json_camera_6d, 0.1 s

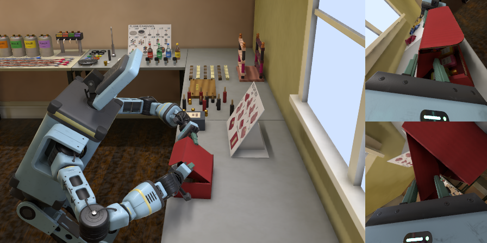R 22 202 1664, 38 -17 91, -60 70 39, 41. L 47 116 1847, 21 60 -77, -58 71 40, 39. Base. Camera 1010, -2 -91 -42
{"right": {"position": [0.022, 0.202, 1.664], "rotation": [0.704, 0.691, -0.163, -0.599, 0.702, 0.386], "gripper": 0.041}, "left": {"position": [0.047, 0.116, 1.847], "rotation": [-0.785, -0.368, -0.498, -0.584, 0.709, 0.397], "gripper": 0.039}, "base": [0.000, 0.000, 0.000]}

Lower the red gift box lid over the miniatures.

{"right": {"position": [0.021, 0.206, 1.665], "rotation": [0.723, 0.667, -0.181, -0.567, 0.722, 0.396], "gripper": 0.040}, "left": {"position": [0.045, 0.121, 1.849], "rotation": [-0.805, -0.344, -0.484, -0.554, 0.728, 0.403], "gripper": 0.038}, "base": [0.000, 0.000, 0.000]}
